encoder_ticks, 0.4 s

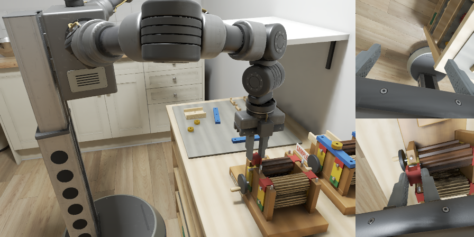R joints 127 70 -138 99 -76 10 -146, 429 -562 162, 0 0 -100, 99 -15 0, 23. L joints 118 34 -125 97 -70 21 149, 552 310 220, 0 0 -100, 0 -100 0, 110. Torso joints 741. Base. Camera 68 -1049 575, 27 85 -46, 95 -32 -5
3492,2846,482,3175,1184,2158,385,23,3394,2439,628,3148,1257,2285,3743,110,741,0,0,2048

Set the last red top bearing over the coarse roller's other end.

3487,2847,483,3177,1189,2154,388,0,3394,2439,628,3148,1257,2285,3743,110,741,0,0,2048
